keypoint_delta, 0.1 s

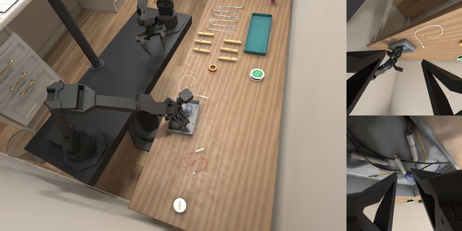R -29 793 419, 41 86 31, -59 -1 81, 26. L -146 651 693, 29 64 -71, 93 0 38, 66. Camera 818, -9 88 46, 99 11 0

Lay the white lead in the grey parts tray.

R502491502499502501499501500 L500500500500500500500501500
